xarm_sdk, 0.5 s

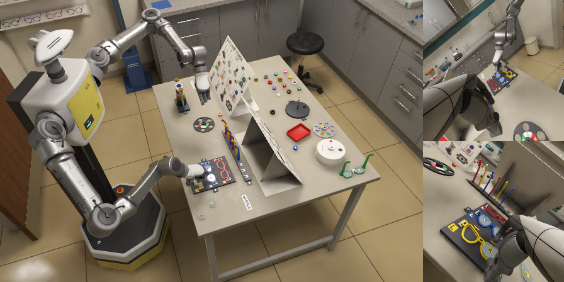R 596 -89 27, 1 0 -100, 82 57 1, 22, tips 15 24 122, 17 77 124, 7 47 77, -11 44 68. L 569 271 213, 0 0 -100, -34 94 0, 9, tips 17 -33 122, 18 -69 123, 7 -47 80, -11 -44 71. Base. Camera 888 -948 1298, -16 65 -74, 98 16 -7
right.set_servo_cartesian([596.3, -88.9, 26.9, 179.2, 0.3, 125.0])
right.set_gripper_position(181)
right.move_thumb(15.3, 24.1, 122.5)
right.move_index(17.5, 77.3, 123.6)
right.move_middle(7.0, 47.4, 77.1)
right.move_ring(-10.6, 44.1, 68.5)
left.set_servo_cartesian([568.7, 271.1, 213.3, -179.8, 0.0, -160.0])
left.set_gripper_position(77)
left.move_thumb(16.7, -32.5, 121.8)
left.move_index(18.0, -69.3, 123.4)
left.move_middle(7.2, -46.9, 80.0)
left.move_ring(-10.6, -43.7, 71.2)
base.move(0.0, 0.0, 0.0)

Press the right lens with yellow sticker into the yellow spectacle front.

right.set_servo_cartesian([596.6, -88.9, 26.6, 179.2, 0.3, 125.0])
right.set_gripper_position(77)
right.move_thumb(17.4, 34.5, 122.5)
right.move_index(18.5, 67.8, 123.6)
right.move_middle(7.0, 47.4, 79.4)
right.move_ring(-10.6, 43.2, 70.9)
left.set_gripper_position(78)
left.move_thumb(16.9, -33.0, 121.8)
left.move_index(17.5, -69.3, 123.4)
left.move_middle(7.1, -47.0, 80.1)
left.move_ring(-10.6, -43.7, 71.3)
base.move(0.0, 0.1, 0.0)
